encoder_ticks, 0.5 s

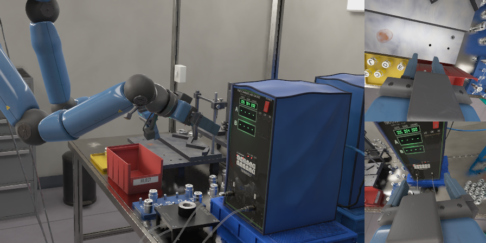R joints 4 30 90 44 -76 -43, 721 -107 398, 60 64 -49, 73 -69 0, 94. L joints 47 5 102 3 -88 -8, 403 541 165, 27 21 -94, 62 -78 0, 39. Torso joints 769. Base. Camera 925 -1306 707, -21 95 -24, 97 22 4
2091,2394,3070,2548,1180,1554,94,2580,2106,3212,2083,1050,1958,39,769,0,0,2048

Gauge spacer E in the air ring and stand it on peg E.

2092,2394,3070,2548,1180,1554,94,2734,2064,3201,2079,1098,1963,39,769,0,0,2048
